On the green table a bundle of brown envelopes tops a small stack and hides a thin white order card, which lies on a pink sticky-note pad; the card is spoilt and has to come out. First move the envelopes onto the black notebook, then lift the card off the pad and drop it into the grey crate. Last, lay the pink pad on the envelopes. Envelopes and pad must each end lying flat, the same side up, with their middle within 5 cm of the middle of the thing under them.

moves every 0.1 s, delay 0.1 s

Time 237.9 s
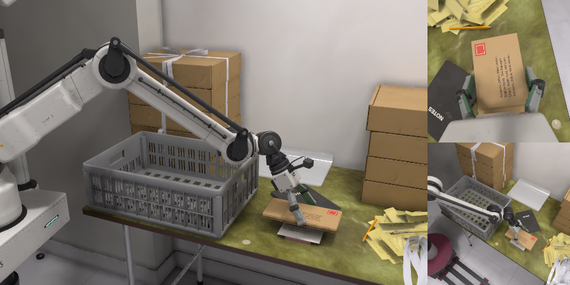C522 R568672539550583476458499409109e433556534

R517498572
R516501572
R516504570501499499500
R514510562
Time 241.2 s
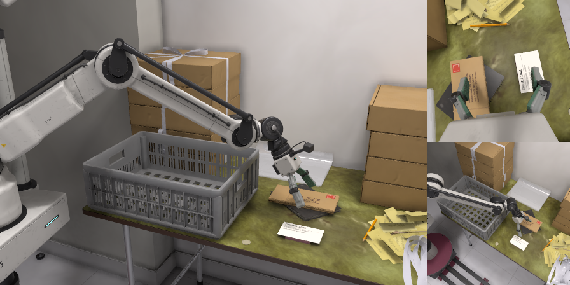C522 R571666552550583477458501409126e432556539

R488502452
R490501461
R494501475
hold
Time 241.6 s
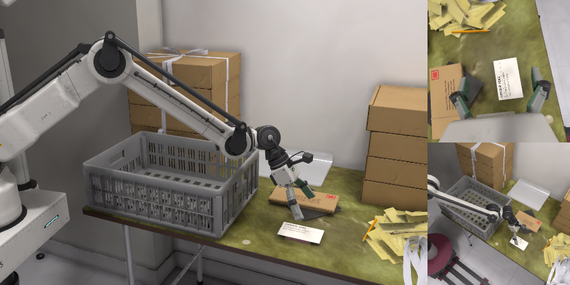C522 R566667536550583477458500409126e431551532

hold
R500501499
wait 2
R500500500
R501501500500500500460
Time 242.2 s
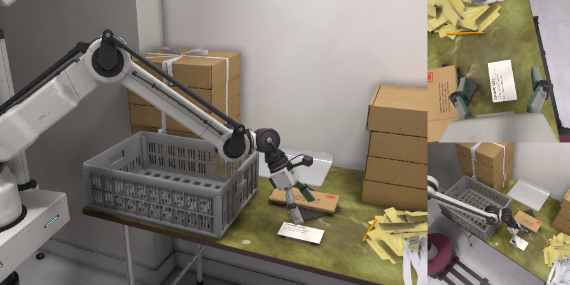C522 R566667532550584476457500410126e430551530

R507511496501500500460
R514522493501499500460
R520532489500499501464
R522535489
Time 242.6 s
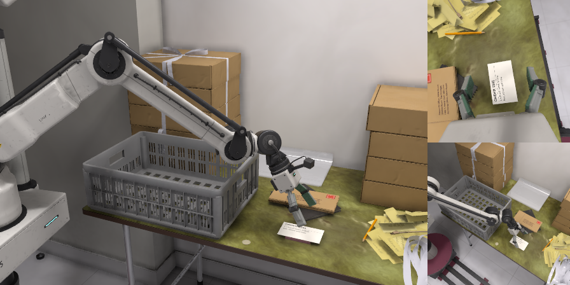C522 R567668532550584477457500410113e432553530

R520533490
R516527492
R510518495
hold
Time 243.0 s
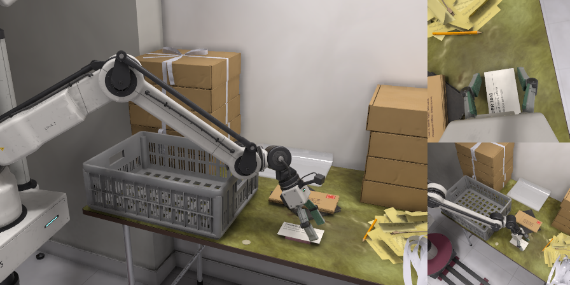C522 R573679528549584477458499409083e439564529

hold
hold
hold
R500500500500500500491
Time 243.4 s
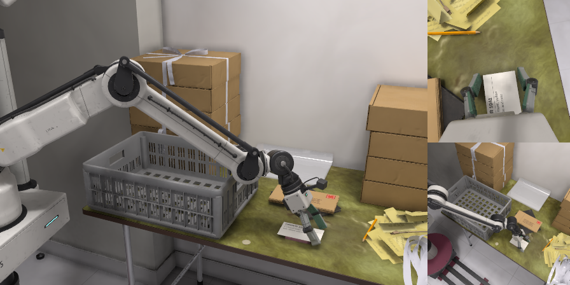C522 R575683527549584477458500409083e440566528

hold
hold
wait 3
R498489502500499499500
R495477503
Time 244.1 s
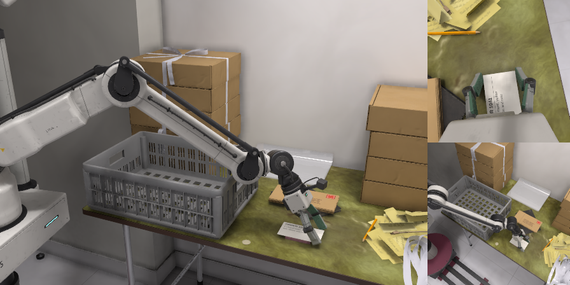C522 R575683527549584477458500409074e440566528

R492460506500498499500
R489449507500497499500
R487441509500496499500
R484436510500496499500
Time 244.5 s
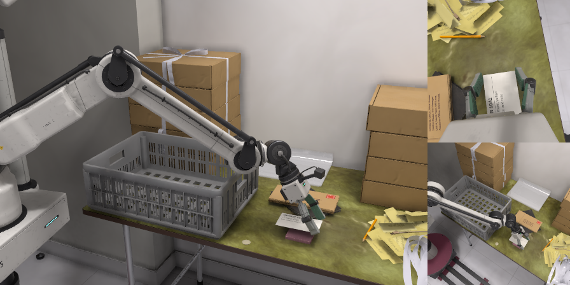C522 R573673529550584478460500408074e435558529

R480436514500496499500
R475438517500496499500
R467443521500495498500
R461449525500495498500
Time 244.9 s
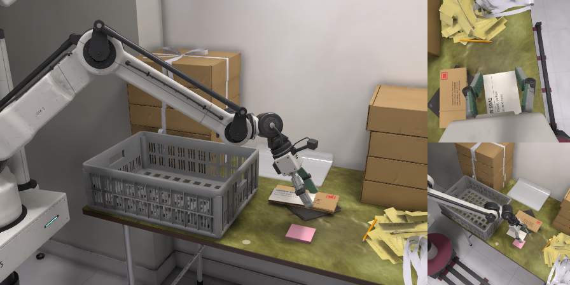C522 R567652533552583480464500407074e425543529

R455458530499493498500
R450467534499492498500
R446477535499491498500
R443485537500491498500
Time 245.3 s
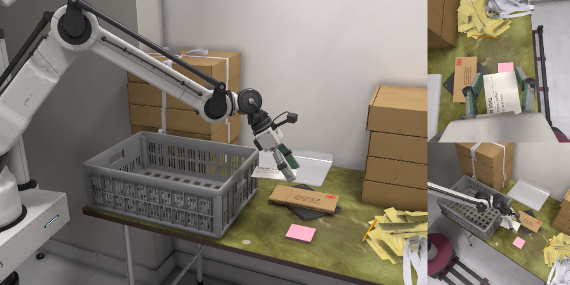C522 R556638541555582483470500405074e410529530

R442492537500492498500
R442497538500493498500
R442499538500493498500
R442500538499493498500
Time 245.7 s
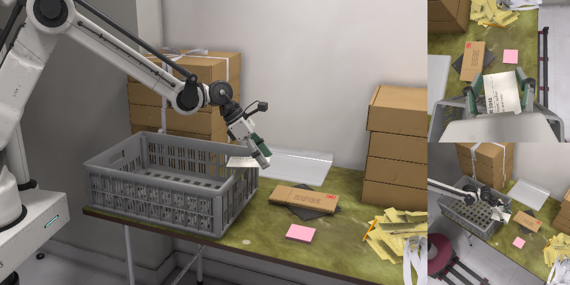C522 R535633555559580489480501402074e396519532

R441501538500493498500
R441504539500492499500
R443511538500492499500
R446519536499491498500
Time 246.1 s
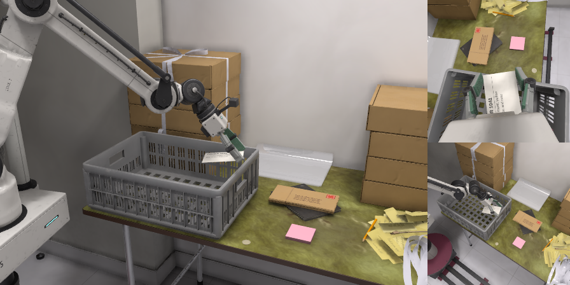C522 R516633567562578493488501401074e384514534

R452532532
R458544527500495499500
R468555521
R476561516500498501500
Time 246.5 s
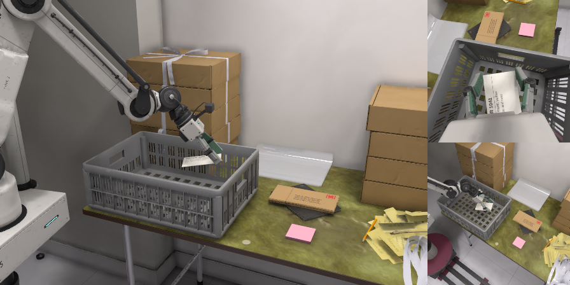C522 R499642579564576497496500400074e381513538

R483562511500498501500
R487559508
R490551506
R492542505500499501500
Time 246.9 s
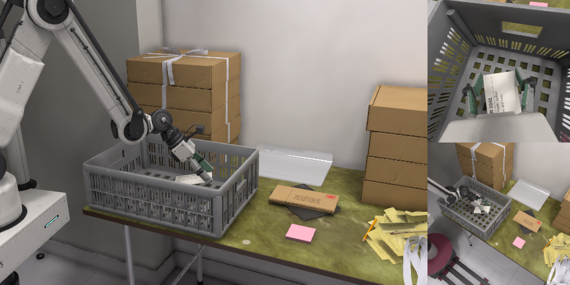C522 R493659583565576499498500400074e392521548

R495527503
hold
hold
hold
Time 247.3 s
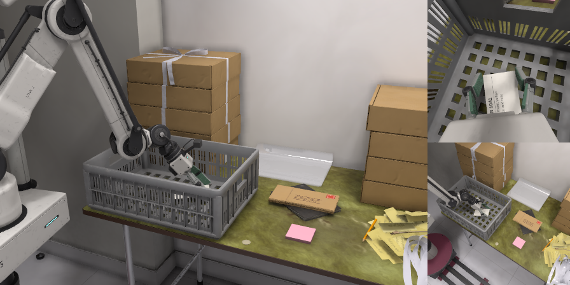C522 R490672584564576500499500400074e399528553

hold
R500500500500500500519
hold
hold
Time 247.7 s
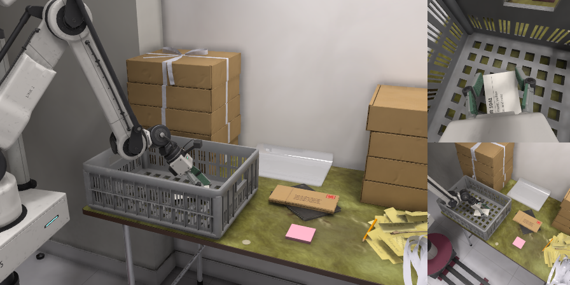C522 R490673584564577500499500400076e399528553

hold
hold
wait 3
R502487498
R504472497
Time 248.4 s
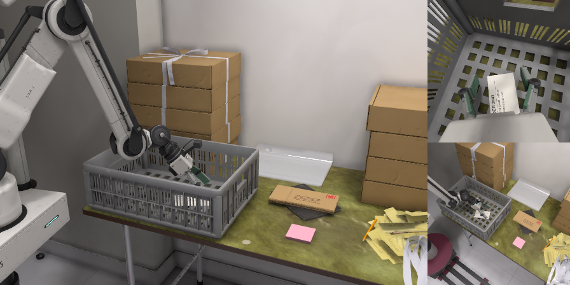C522 R490673584564577500499500400093e399528553

R507453495500501500500
R508442494
R512436492500501500500
R516435489500501500500
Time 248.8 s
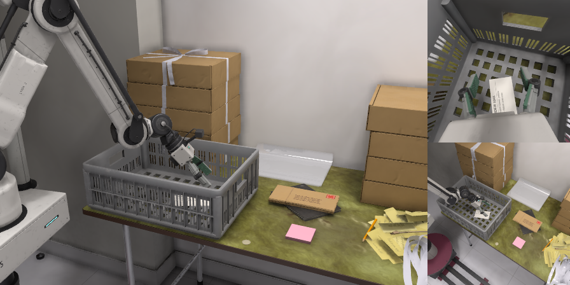C522 R492663583564577499499500400094e391520547

R525439483500502500500
R534446476500503500500
R544458469501505501500
R551471464501508502500
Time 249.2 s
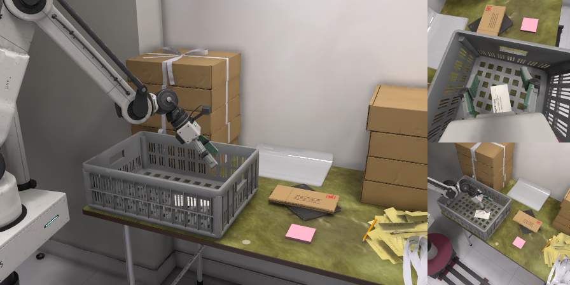C522 R499640578563578498497500400094e380512537

R556484461501509502500
R558492460500509502500
R558498460500509502500
R558501459500509502500
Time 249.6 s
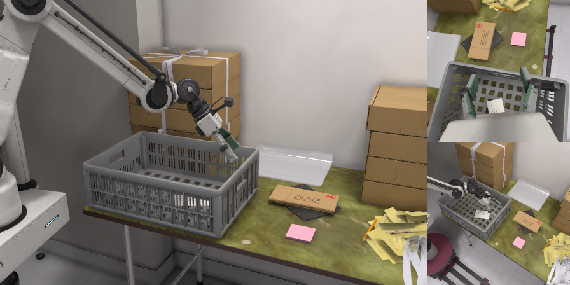C522 R516633566560580493488501401094e385514533

R558506459501509503500
R557511459501510503500
R555519461501510503500
R552527464500509503500
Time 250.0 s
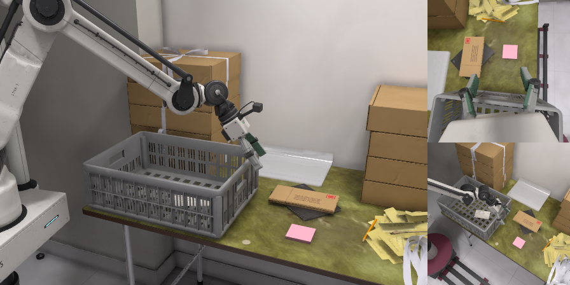C522 R535634553556582488478501403094e397520532

R547537467500508502500
R541546471500507502500
R533553476500506502500
R526554482500505502500
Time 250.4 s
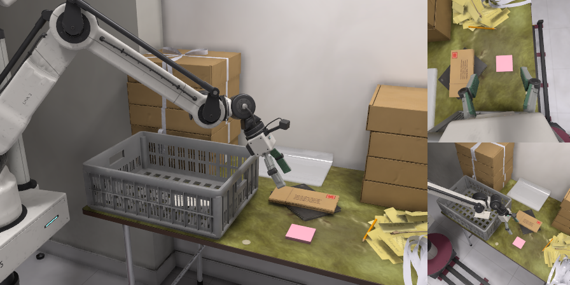C522 R551645541552584483468500405093e413531531

R519550487500505501500
R513543490500504501500
R507528494
hold
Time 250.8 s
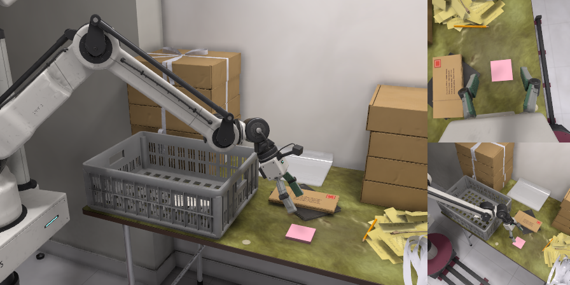C522 R558662536550585480463500407094e425543530

hold
hold
hold
R504513498500502500500
R507526496500503500500
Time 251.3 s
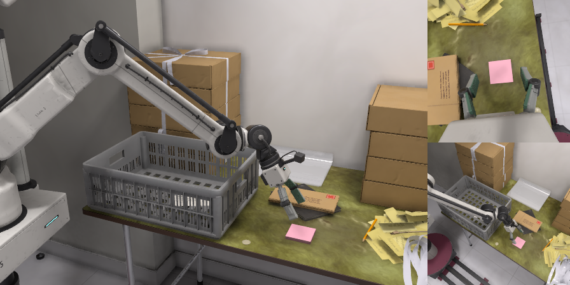C522 R559665535549585480462500407094e426546530

R511538494500504500500
R512541494
R510537495
R508532496
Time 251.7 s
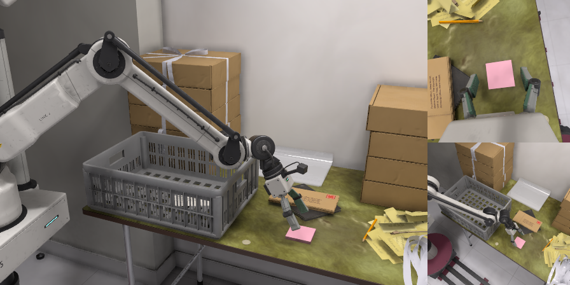C522 R562675533548585478459500409094e432553531

R505520498
hold
hold
hold
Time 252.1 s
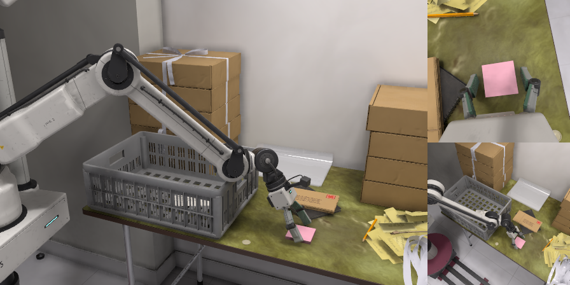C522 R564683533548585478459500409094e436559531

hold
R500500500500500500478
hold
hold
hold
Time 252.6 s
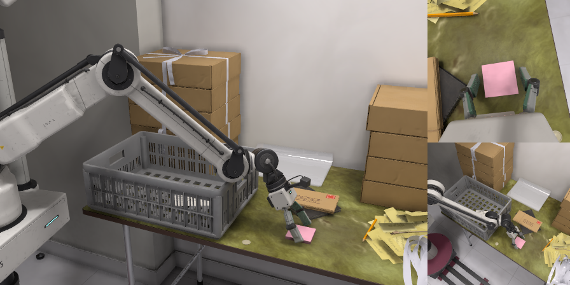C522 R564683533548585478459500409085e436559531

hold
hold
R500494500500500500496
R500484500
R501470504
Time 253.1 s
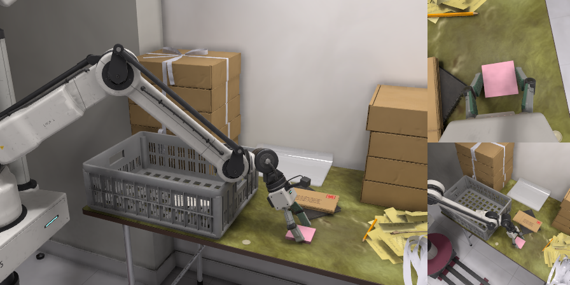C522 R564683533548585478459500409074e436559531

R502458511
R506457525
R509466541
R513480555
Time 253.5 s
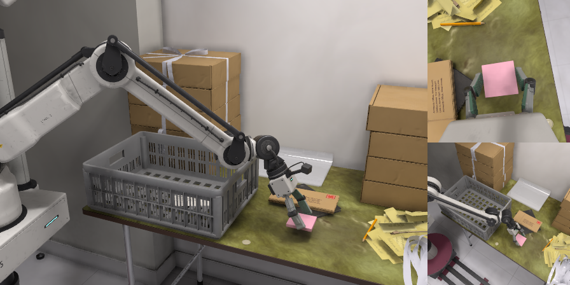C522 R565672535548585478458500409074e432553532

R515491562
R515496565
R515499565
R515501564
